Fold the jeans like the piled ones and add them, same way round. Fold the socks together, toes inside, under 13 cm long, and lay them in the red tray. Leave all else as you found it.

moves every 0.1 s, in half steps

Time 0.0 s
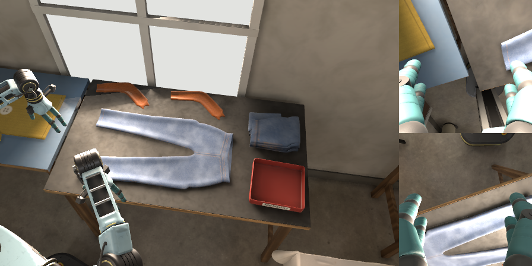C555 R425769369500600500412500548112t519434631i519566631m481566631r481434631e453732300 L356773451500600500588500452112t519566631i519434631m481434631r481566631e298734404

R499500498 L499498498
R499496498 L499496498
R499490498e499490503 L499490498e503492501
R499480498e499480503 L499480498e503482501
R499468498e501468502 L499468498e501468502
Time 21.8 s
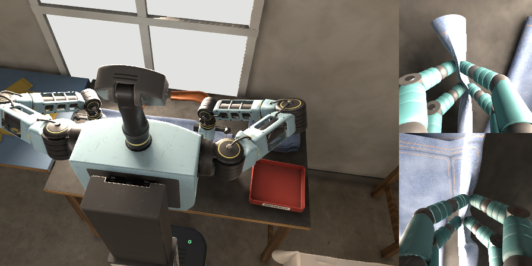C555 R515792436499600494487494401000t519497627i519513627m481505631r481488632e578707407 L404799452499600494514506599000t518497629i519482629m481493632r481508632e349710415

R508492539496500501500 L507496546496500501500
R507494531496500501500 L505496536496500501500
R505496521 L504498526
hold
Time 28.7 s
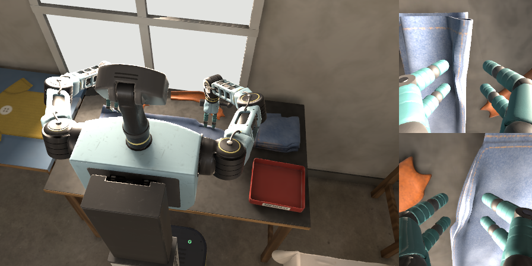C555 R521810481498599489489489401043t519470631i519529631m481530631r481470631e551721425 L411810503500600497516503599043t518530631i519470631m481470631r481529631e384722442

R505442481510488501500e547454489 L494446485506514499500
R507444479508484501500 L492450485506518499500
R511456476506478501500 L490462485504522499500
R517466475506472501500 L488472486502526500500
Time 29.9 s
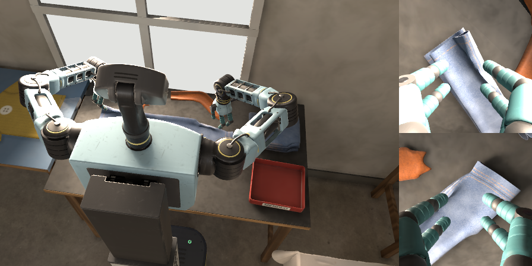C555 R532795469500600499546499411044t519470631i519530631m481530631r481470631e572708413 L403798497500600500569500573043t518530631i519470631m481470631r481530631e368713435

R531496473502456502500 L480496491500544500500
R527496474502458502500 L482496490500542500500
R525498474502460500500 L482498490500542500500
R525498474502460500500 L482500490500540500500
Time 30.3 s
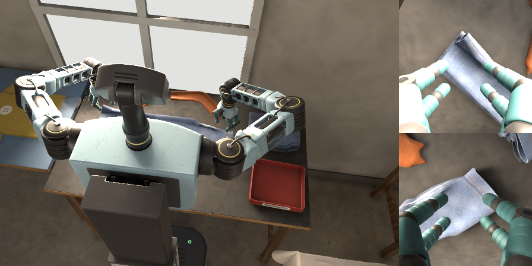C555 R537794465500600501567501426044t519470631i519530631m481530631r481470631e577707408 L400798496500600500585500553043t518530631i519470631m481470631r481530631e366713434

R525500476500460502500 L483504492500540498500
R523500477500460502500 L485504492500540498500
R523500477500460502500 L485506492500540498500
R523498477500460502500 L485508492500540498500
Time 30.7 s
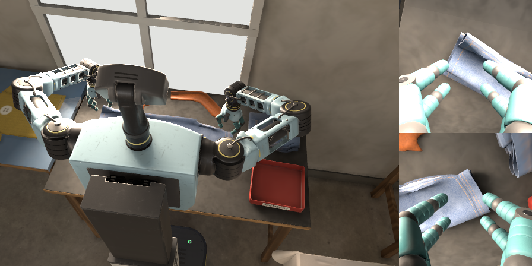C555 R541794461498600501583502444044t519470631i519530631m481530631r481470631e580706404 L397799495501600500595499531043t518530631i519470631m481470631r481530631e364713432

R523498477500460502500 L485510494500540498500
R521498477500460502500 L485512494502540498500
R521500477502460502500e512494482 L485512494502540498500
R519500479502460502500 L485514494502540498500
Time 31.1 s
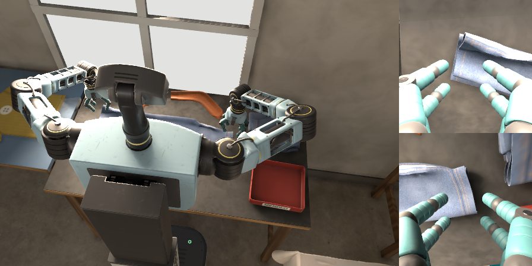C555 R545794458497600501594503466044t519470631i519530631m481530631r481470631e583706399 L394801494502600500600498507043t518530631i519470631m481470631r481530631e363714431

R519498479500464500500 L487514494500536498500
R516498482498468500500 L489512495500530498500e505500505
R512498486500476500500 L492510497500524498500
R509500491500484500500 L494506499502518500500
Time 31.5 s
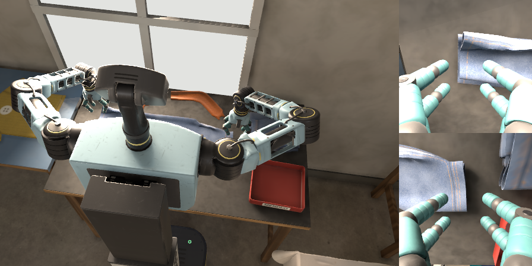C555 R547794455497600501599503484044t519470631i519530631m481530631r481470631e585705396 L393804494504600499599496489043t518530631i519470631m481470631r481530631e363714431

R505500493500490500500
hold
L500500498
hold
hold
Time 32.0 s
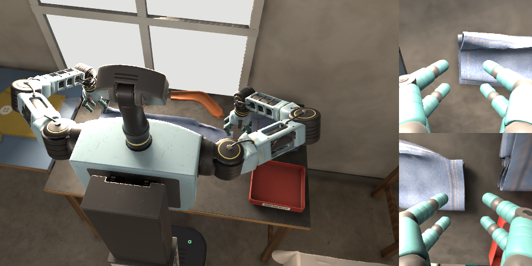C555 R548794455497600500599503487044t519470631i519530631m481530631r481470631e585705396 L392804494503600500599497486043t518530631i519470631m481470631r481530631e363714431

hold
L502504498
L502512498500500498500
L504524497
L506534497500500498500
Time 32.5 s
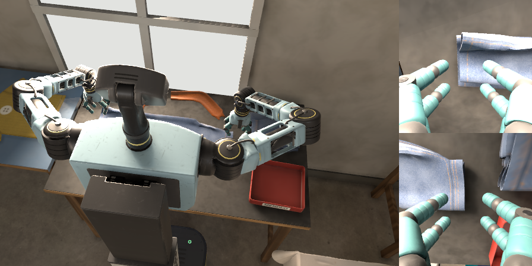C555 R548794455497600500599503487044t519470631i519530631m481530631r481470631e585705396 L393806494504600500599496486043t518530631i519470631m481470631r481530631e364715431

L506544497500500498500
L506550497
L502550498
L502544498
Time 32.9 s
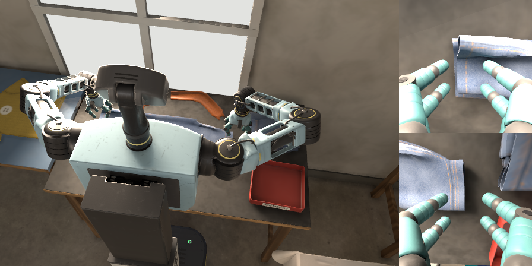C555 R548794455497600500599503487044t519470631i519530631m481530631r481470631e585705396 L394816494505600499599495486043t518530631i519470631m481470631r481530631e367720433

L500534498
L500524498
hold
hold
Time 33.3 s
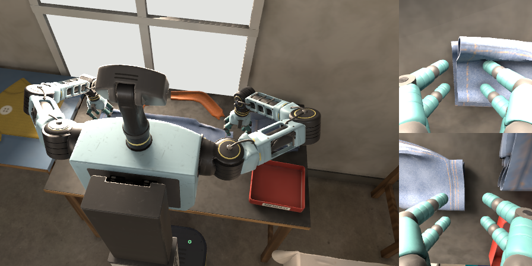C555 R548794455497600500599503487044t519470631i519530631m481530631r481470631e585705396 L394819494505600499599495486043t518530631i519470631m481470631r481529631e369722433

L500502498
Lr500501500
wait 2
L502502498t500495500i500505500m500505500r500496500
L504500497
L506500497t500495500r500496500
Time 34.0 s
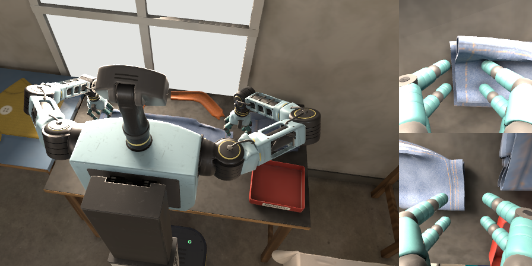C555 R548794455497600500599503487044t519470631i519530631m481530631r481470631e585705396 L394819494505600499599495486038t518528631i519473631m481473631r481527631e369723433

L504502497t500495500i500505500m500504500r500496500
L504502497t500495500i500505500m500504500r500496500
L504502497500500502500t500495500m500504500r500496500
L504502497t500494499i500505500m500504500r500496500
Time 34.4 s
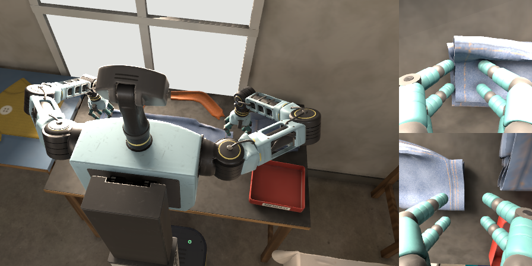C555 R548794455497600500599503487044t519470631i519530631m481530631r481470631e585705396 L395819494505600499599495486030t518524631i519478631m481477631r481523631e370722434

L504502497i500505500m500504500r500496500
L504502497t500494500i500505500m500505500r500496500
L504502497i500505500m500505500r500501500
L504502497500500502500t500495500i500505500m500505500
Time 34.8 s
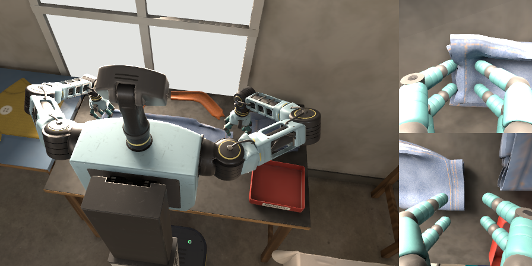C555 R548794455497600500599503487044t519470631i519530631m481530631r481470631e585705396 L396819494505600500599495486022t518520631i519481631m481480631r481520631e370722434

L503502495t500494500i500506500m500505500
L503502495t500499500i500507500m500505500
L503502495i500507500m500505500
L504502497i500507499m500505500
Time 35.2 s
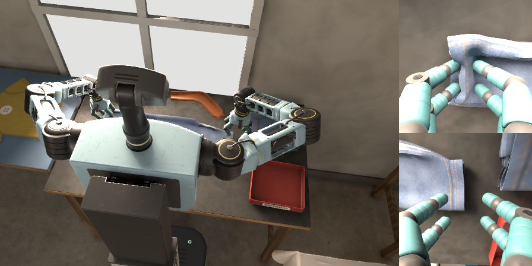C555 R548794455497600500599503487044t519470631i519530631m481530631r481470631e585705396 L397819493504600500599496486014t518517631i519487632m481486631r481521630e370722434

L506502497i500508499m500506500
L503502495500500502500i500508499m500506500
Li500507499m500506500
Li500507499m500506500
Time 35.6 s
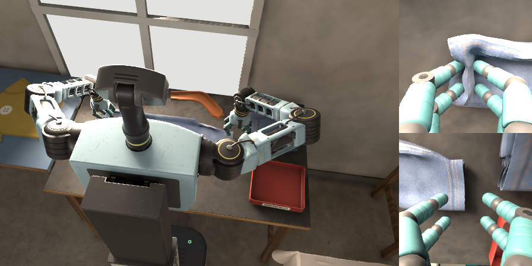C555 R548794455497600500599503487044t519470631i519530631m481530631r481470631e585705396 L397819493504600500599496486009t518517631i519492632m481491632r481521630e370722434

Li500508499m500506500
Li500503499m500507499
Lt500493497i500511494m500510495r500492498
Lt500482492i500527483m500524484r500475490
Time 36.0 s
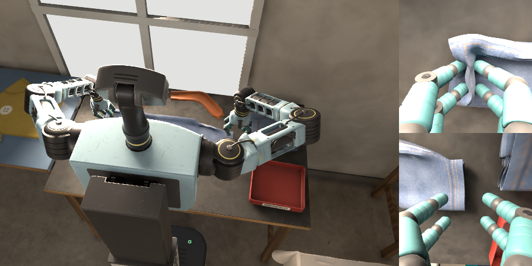C555 R548794455497600500599503487044t519470631i519530631m481530631r481470631e585705396 L397819493504600500599496486006t518517631i519495632m481498631r481521630e370722434

Lt500473486i500537471m500532473r500463480
Lt500472485i500538468m500534470r500462477
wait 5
L502496498
L504490497
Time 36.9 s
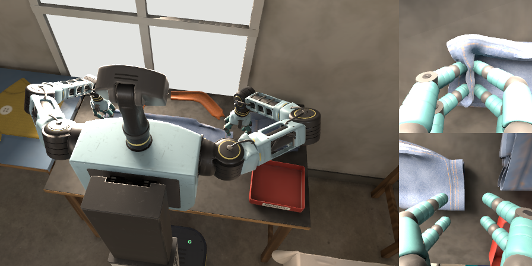C555 R548794455497600500599503487044t519470631i519530631m481530631r481470631e585705396 L398819493504600500599496486001t518515630i519498630m481500630r481517629e370722434

L506478497
L508466497
L514456496
L517450493
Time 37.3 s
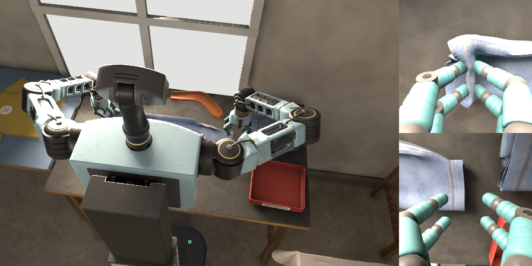C555 R548794455497600500599503487044t519470631i519530631m481530631r481470631e585705396 L399814493503600500599497486001t518515630i519498630m481500629r481517629e368720434

L523448495498500502500
L527450494
L528454496499500504500
L525462494501500504500
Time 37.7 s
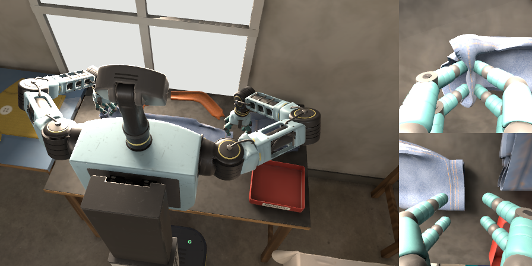C555 R548794455497600500599503487044t519470631i519530631m481530631r481470631e585705396 L403806492502600500599498486001t518515630i519498630m481500630r481517629e367716434

L521470495501500504500
L517478493
L510486497500500502500
hold
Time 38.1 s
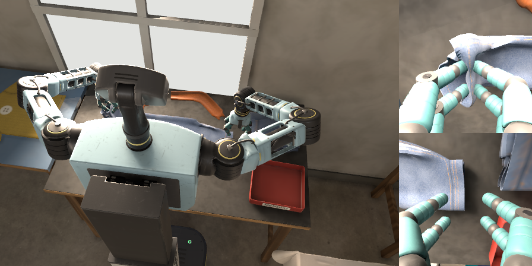C555 R548794455497600500599503487044t519470631i519530631m481530631r481470631e585705396 L406802492500600500599500486001t518515630i519498630m481500630r481517629e367714434

hold
hold
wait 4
L504494497
L510488497500500502500
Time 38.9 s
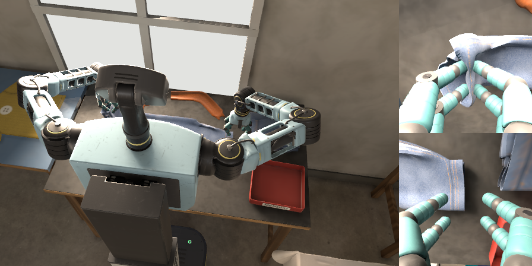C555 R548794455497600500599503487044t519470631i519530631m481530631r481470631e585705396 L407801492500600500599500486001t518515630i519498630m481500630r481517629e367714434

L518480495501500504500
L523474495501500506500
L531468493501500506500
L537464493501500508500
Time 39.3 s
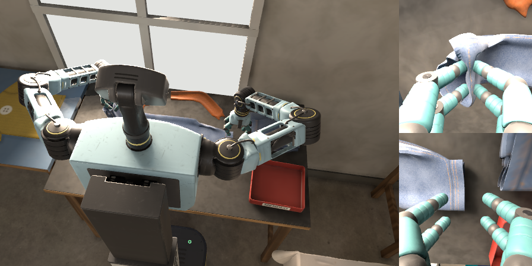C555 R548794455497600500599503487044t519470631i519530631m481530631r481470631e585705396 L411797491497600500599503486001t518515630i519498630m481500630r481517629e368712436

L543466492501500510500
L545470492501500510500
L549476491501500510500
L551480491502500512500e542488526
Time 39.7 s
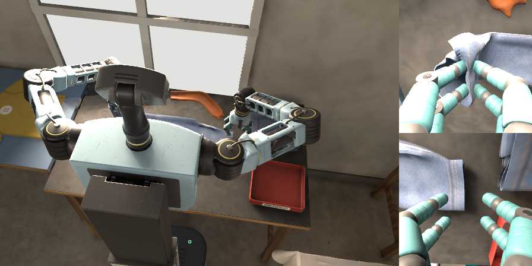C555 R548794455497600500599503487044t519470631i519530631m481530631r481470631e585705396 L418793490491600501599509486001t518515630i519498630m481500630r481517629e372710438

L553484490502500512500
L555486490502500514500
L557488490502500514500
L557492490502500514500
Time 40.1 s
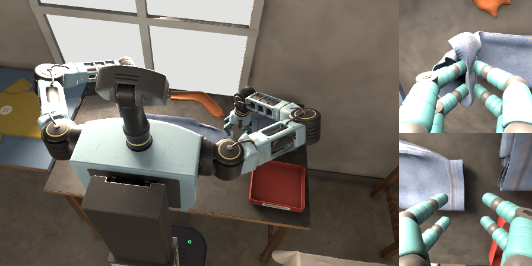C555 R548794455497600500599503487044t519470631i519530631m481530631r481470631e585705395 L428790489482598502597518487001t518515630i519498630m481500630r481517629e380709443

L555496490502500512500
L555502490501500510500
L553508488501500510500
L555514488501500510500
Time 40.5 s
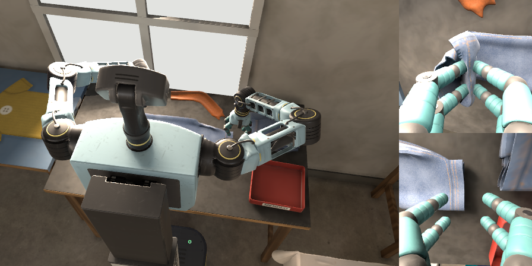C555 R548794455497600500599503487044t519470631i519530631m481530631r481470631e585705395 L438791488476597503596524487001t518515630i519498630m481500630r481517629e390710446

L553518488503502510500
L551522489503500510500
L549524489503500510500
L547526489501500510500
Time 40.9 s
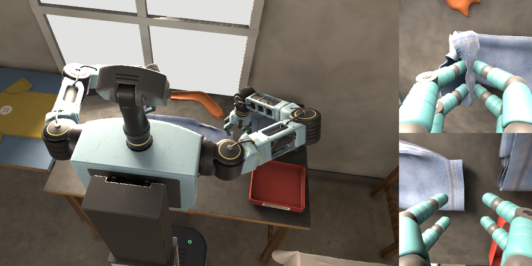C555 R548794455497600500599503487044t519470631i519530631m481530631r481470631e585705395 L447795486470595504594530487001t518515630i519498630m481500630r481517629e401713448

L547528489501502510500
L545530492503500510500
L543534490503500508500
L539538490503500508500r500464478
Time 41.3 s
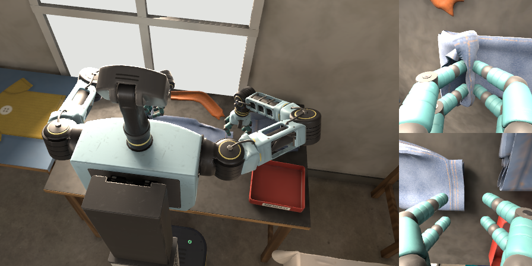C555 R548794455497600500599503487044t519470631i519530631m481530631r481470631e586705395 L455800485464593504592536488001t518515630i519497630m481500630r481517629e412717447

L535540491
L531540492
L527538492
L521534493
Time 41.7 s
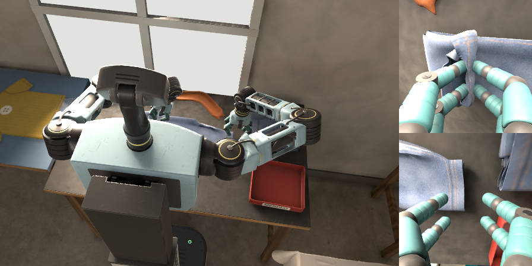C555 R548794455497600500599503487044t519470631i519530631m481530631r481470631e585705395 L460807484463593505592538488001t518515630i519497630m481500630r481517629e422722444

L513528494
L509520495
hold
L502504498
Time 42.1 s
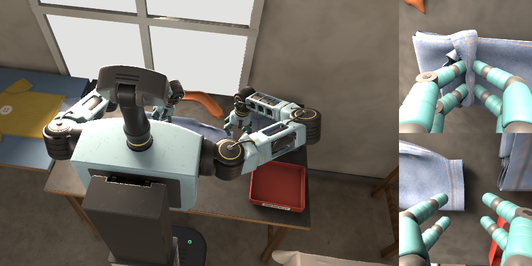C555 R548794455497600500599503487044t519470631i519530631m481530631r481470631e585705395 L462811484463593505592538488001t518515630i519497630m481500630r481517629e425725442

hold
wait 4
L496498499
L494500499
hold
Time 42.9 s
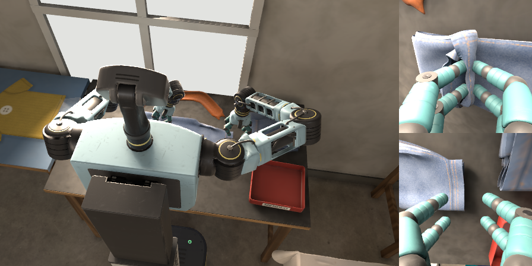C555 R548794455497600500599503487044t519470631i519530631m481530631r481470631e585705395 L462811484463593505592537488001t518515630i519497630m481500630r481517629e425725442

hold
hold
L504498497499500496500t500474486i500536469m500533471
L510500497499500490500t500482491i500526481m500522482r500473486
L516500496498500486500t500498499i500500496m500497497r500492498
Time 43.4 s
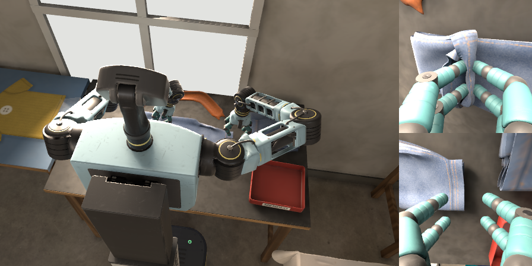C555 R548794455497600500599503487044t519470631i519530631m481530631r481470631e585705395 L462811484465593505593536487001t518515630i519497631m481499630r481517629e425725443

L515502494498500484500t500509501i500480500m500478501r500507501
L517502493498500484500t500512501i500477500m500476501r500510502
L516502496498500484500t500511501i500478501m500477501r500512502
L516502496498500484500t500504501i500490501m500490501r500506502
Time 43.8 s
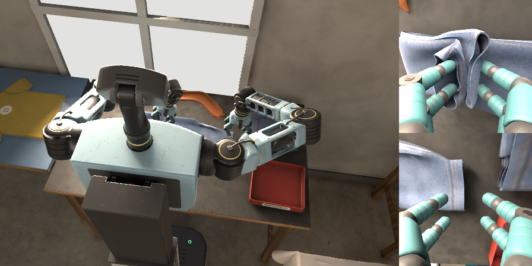C555 R548794455497600500599503487044t519470631i519530631m481530631r481470631e585705395 L465812483472596504595528487028t518524630i519480630m481480631r481522630e423725443

L516502496498500484500i500498500m500498500r500502500
L516502496498500484500r500499500
L516502496498500486500t500496499i500507499m500507499r500492498
L516504496498500486500t500499500i500501500m500501500r500499500
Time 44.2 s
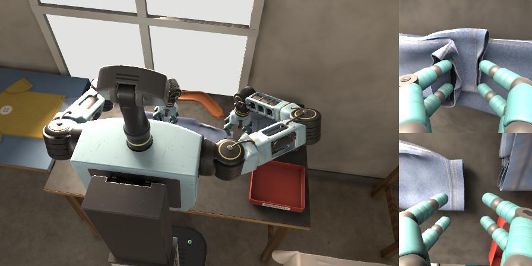C555 R548794455497600500599503487044t519470631i519530631m481530631r481470631e585705395 L469813483481598502597519487035t518526631i519474631m481474631r481525631e421726443

L516504496498500484500r500501500
L516502496498500484500
L516502496500500484500t500501500
L518502495500500488500
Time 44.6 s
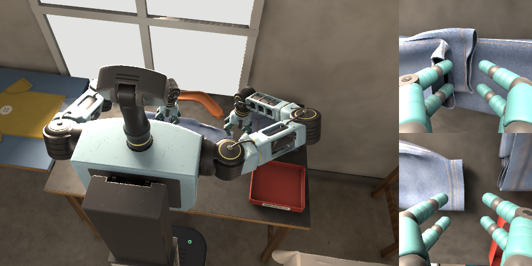C555 R548794455497600500599503487044t519470631i519530631m481530631r481470631e585705395 L473813482491600501599510486033t518525631i519475631m481475631r481524631e419726443

L519504493499500490500
L523502493499500492500
L523502495499500494500
L523502495499500494500
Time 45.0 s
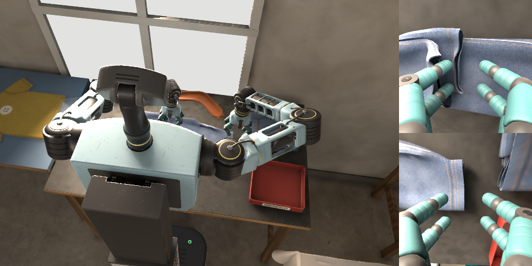C555 R548794455497600500599503487044t519470631i519530631m481530631r481470631e585705395 L477814482495600501599505486034t518525631i519475631m481475631r481525631e421727443

L523500495499500494500
L521500495499500494500
L521498495499500494500
hold
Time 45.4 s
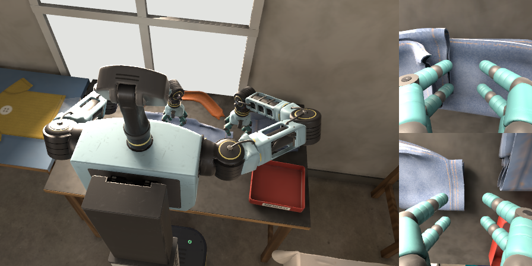C555 R548794455497600500599503487044t519470631i519530631m481530631r481470631e585705395 L481814481499600500599501486034t518525631i519475631m481475631r481525631e424728442

hold
L499498496502500498500
hold
hold
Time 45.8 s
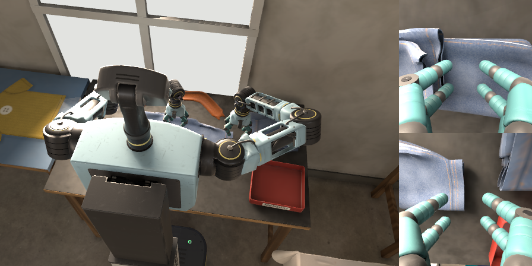C555 R548794455497600500599503487044t519470631i519530631m481530631r481470631e585705396 L482814481500600500599500486034t518525631i519475631m481475631r481525631e423728442

L498500498
hold
L502492498t500509500i500491500m500491500r500509500
L504478497
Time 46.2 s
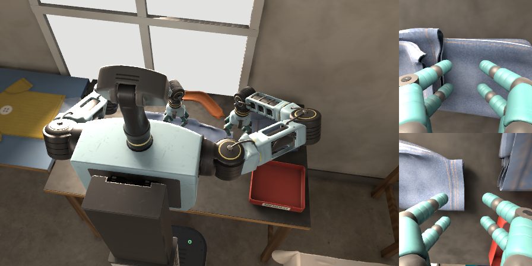C555 R548794455497600500599503487044t519470631i519530631m481530631r481470631e585705395 L482814481500600500599500486038t518527631i519474631m481473631r481526631e424728442

L506460497r500508500
L506440497
L495426497
L477418497
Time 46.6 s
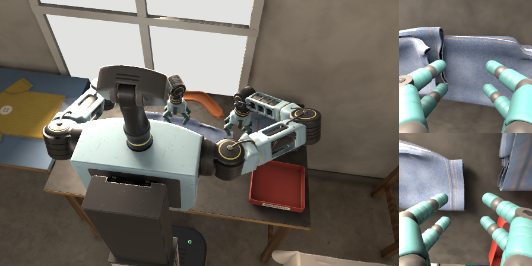C555 R548794455497600500599503487044t519470631i519530631m481530631r481470631e585705395 L483806481500600501599500486051t518534631i519467631m481467631r481534631e421724444

L447420499
L415426502
L391442503
L383462503
